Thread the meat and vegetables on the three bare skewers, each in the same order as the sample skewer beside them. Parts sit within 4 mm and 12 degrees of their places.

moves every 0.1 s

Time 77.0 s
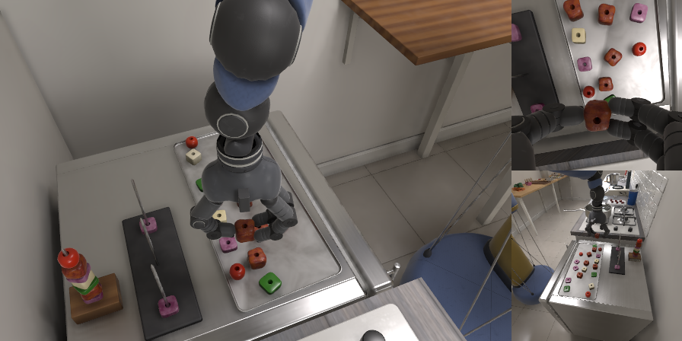C548 R489638338501600500599499513027t500474658i515523660m485524659e528517434

R461474475500491501500
R462475475500491501500
R463475475500491501500
R464476477500492501500
R467478479500493502500e523503440
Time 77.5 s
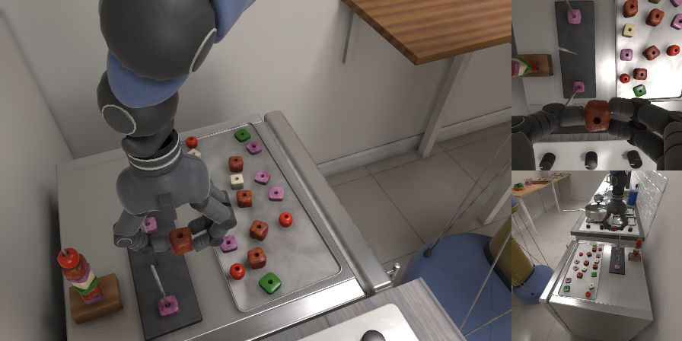C548 R469626326502600500596498528027t500474658i515523660m485524659e535515408

R474483483500496502500e524504445
R481485487500498502500
R491492494
hold
R502499501
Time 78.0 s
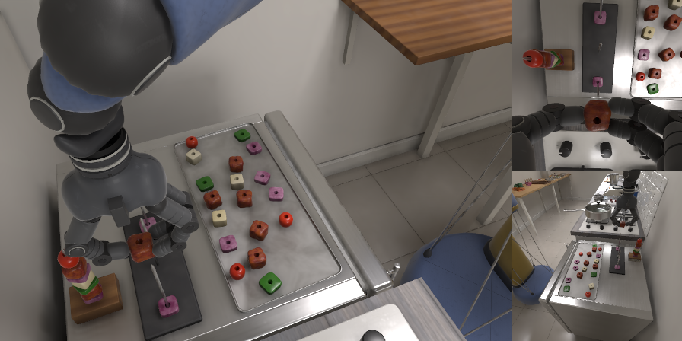C548 R457619319501600500594500534027t500474658i515523660m485524659e543516391

hold
R503500500
R504510502
R504521504
R503523504
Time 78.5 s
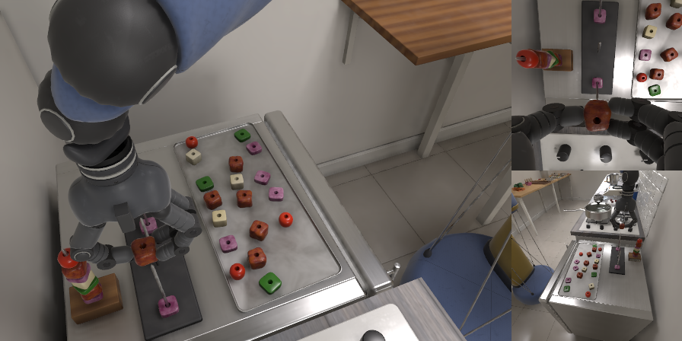C548 R457623320500600500594500534027t500474658i515523660m485524659e542517393

R502520502
R502514501
R503509500
R503507500
R503509501
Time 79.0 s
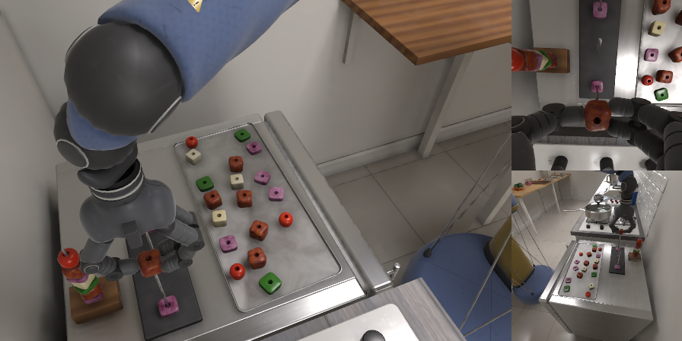C548 R457632320500600500594500534026t500474658i515523660m485524659e541522393

R502515501
R502521500
R502529500
R502536500
R502537500
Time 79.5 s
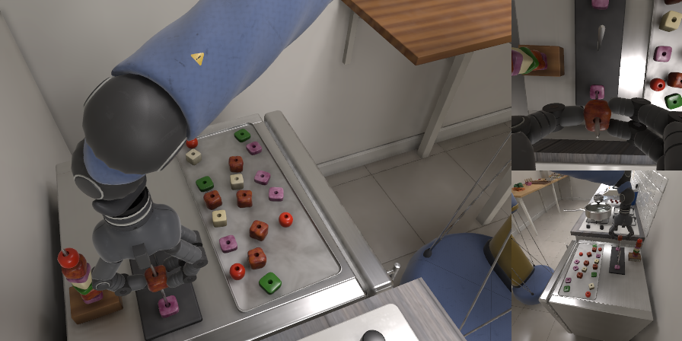C548 R457646320500600500594500534026t500474658i515523660m485524659e541532391

R502532500
R503522500
R503514500
R503506500
hold
